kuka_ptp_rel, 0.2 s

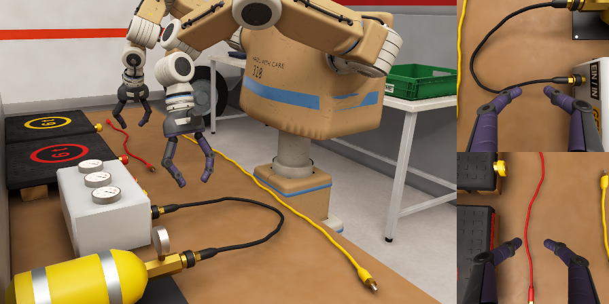R joints 119 14 -131 95 -75 18 -18, 417 -296 101, -1 -34 -94, -100 0 0, 36, tips 0 -27 146, 0 26 146. L joints 116 -6 -128 81 -76 29 -11, 417 179 101, -2 34 -94, 100 4 0, 36, tips 0 26 146, 0 -26 146. Torso joints 471. Base. Camera 720 893 448, -45 -82 -35, -88 48 1

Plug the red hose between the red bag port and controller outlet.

R: GRIP(36.5)
SET_base({forward -0.2, left -62.5, turn_left 0.03})
